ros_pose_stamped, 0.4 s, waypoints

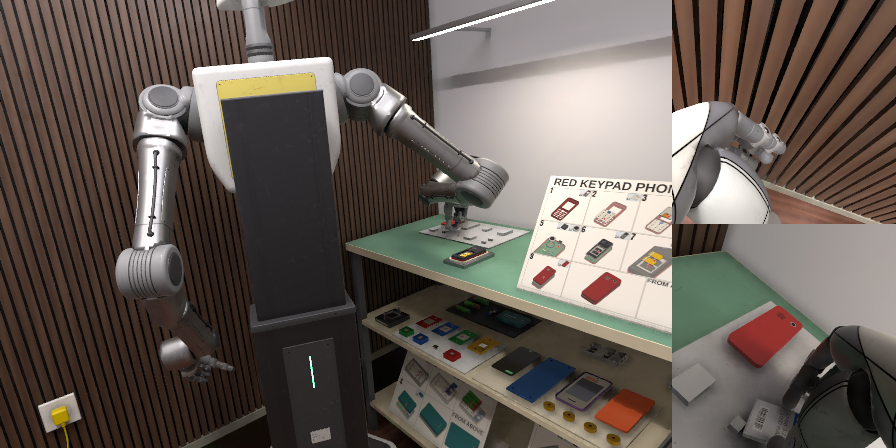R 362 -639 876, 8 5 -100, 57 -82 0, 14, tips 16 29 123, 18 72 124, 7 47 73, -11 43 65. L 168 249 623, 36 -66 -65, -63 -69 36, 104, tips 9 10 133, 25 -112 135, 6 -113 135, -11 -113 131. Base. Camera -1014 68 1319, 95 -18 -25, -22 -97 -11
right_pose: {position: {x: 0.3618, y: -0.6386, z: 0.8761}, orientation: {x: -0.954, y: -0.297, z: -0.047, w: 0.013}}
right_gripper: {position: 0.0139}
right_thumb: {thumb_x: 0.0161, thumb_y: 0.0293, thumb_z: 0.1229}
right_index: {index_x: 0.0176, index_y: 0.0718, index_z: 0.1237}
right_middle: {middle_x: 0.0070, middle_y: 0.0468, middle_z: 0.0727}
right_ring: {ring_x: -0.0106, ring_y: 0.0433, ring_z: 0.0647}
left_pose: {position: {x: 0.1682, y: 0.2494, z: 0.6229}, orientation: {x: 0.871, y: -0.263, z: 0.294, w: 0.293}}
left_gripper: {position: 0.1037}
left_thumb: {thumb_x: 0.0088, thumb_y: 0.0099, thumb_z: 0.1331}
left_index: {index_x: 0.0249, index_y: -0.1124, index_z: 0.1349}
left_middle: {middle_x: 0.0064, middle_y: -0.1126, middle_z: 0.1353}
left_ring: {ring_x: -0.0114, ring_y: -0.1133, ring_z: 0.1313}
base: {forward: 0.0000, left: 0.0000, turn_left: 0.000}

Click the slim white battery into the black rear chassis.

right_pose: {position: {x: 0.3619, y: -0.6386, z: 0.8786}, orientation: {x: -0.952, y: -0.301, z: -0.048, w: 0.017}}
right_gripper: {position: 0.0000}
right_thumb: {thumb_x: 0.0171, thumb_y: 0.0383, thumb_z: 0.1199}
right_index: {index_x: 0.0195, index_y: 0.0639, index_z: 0.1205}
right_middle: {middle_x: 0.0070, middle_y: 0.0468, middle_z: 0.0701}
right_ring: {ring_x: -0.0106, ring_y: 0.0445, ring_z: 0.0612}
left_pose: {position: {x: 0.1679, y: 0.2498, z: 0.6228}, orientation: {x: 0.871, y: -0.262, z: 0.294, w: 0.293}}
left_middle: {middle_x: 0.0065, middle_y: -0.1125, middle_z: 0.1353}
base: {forward: 0.0001, left: 0.0002, turn_left: 0.001}
